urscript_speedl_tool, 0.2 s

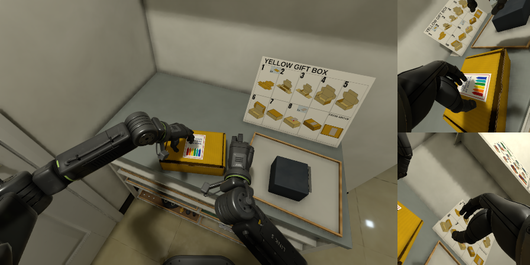R 118 467 312, 24 70 68, 8 -71 70, 36, tips 13 15 104, 20 63 105, 5 63 106, -8 34 56, -18 33 50. L -54 522 363, 6 100 7, -78 10 -62, 43, tips 12 -12 104, 18 -68 105, 3 -67 105, -11 -66 102, -23 -68 92. Base. Camera 1420, 0 78 63, 100 0 0

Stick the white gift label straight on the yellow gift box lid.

speedl(in_tool([0.000, 0.000, 0.000, 0.00, 0.00, 0.00]), a=5) # right
rq_move(142) # right
set_thumb([0.000, 0.000, 0.000]) # right
set_index([0.000, 0.000, 0.000]) # right
set_middle([0.000, 0.000, 0.000]) # right
set_ring([0.000, 0.000, 0.000]) # right
set_little([0.000, 0.000, 0.000]) # right
speedl(in_tool([-0.078, 0.092, -0.112, 0.37, -0.03, -0.63]), a=5) # left
rq_move(113) # left
set_thumb([0.000, 0.000, 0.000]) # left
set_index([0.000, 0.000, 0.000]) # left
set_middle([0.000, 0.000, 0.000]) # left
set_ring([0.000, 0.000, 0.000]) # left
set_little([0.000, 0.000, 0.000]) # left
set_base([0.000, 0.000, 0.00])
